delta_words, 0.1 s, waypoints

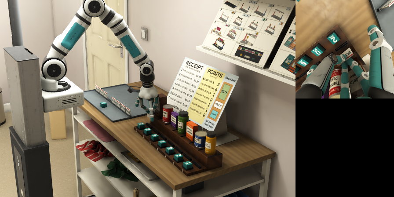R 9 892 2130, 5 99 13, 89 -11 45, 2, tips 0 -7 146, 89 -29 145, 6 7 148, -6 8 147, -89 -29 146. Base. Camera 1003, 0 36 93, 100 0 0

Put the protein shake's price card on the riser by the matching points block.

R right 1 down 22 near 1 tipaway 0 close 2t500507496i500500500m494492494r508493494l500500500 B500500500
